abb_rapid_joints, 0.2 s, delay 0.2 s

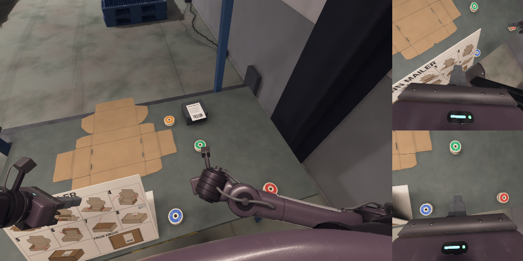R joints 5 40 -58 124 12 -88 51, 368 -119 205, 41 -14 -90, -1 -99 14, 0. L joints -32 63 29 134 -76 -7 81, 346 262 321, 27 -40 -88, -60 -78 17, 0. Torso joints 916. Base. Head -13 53. Camera 125 -15 839, 58 -14 -80, -22 -97 0
T_ROB_R: MoveAbsJ [5.3,39.8,-57.7,124.1,11.5,-87.8,51.5], vmax, fine, tool0;
T_ROB_R: g_MoveTo 0.0;
T_ROB_L: MoveAbsJ [-32.0,62.6,29.1,134.3,-76.1,-7.3,80.7], vmax, fine, tool0;
T_ROB_L: g_MoveTo 0.0;
Set_torso [915.7];
Set_base [0.0,0.0,0.0];
Set_head [-12.9,53.0];

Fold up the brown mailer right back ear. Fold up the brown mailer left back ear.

T_ROB_R: MoveAbsJ [11.6,46.5,-66.8,126.8,11.6,-85.7,59.2], vmax, fine, tool0;
T_ROB_R: g_MoveTo 0.3;
T_ROB_L: MoveAbsJ [-18.0,75.9,14.4,128.1,-69.7,2.4,80.4], vmax, fine, tool0;
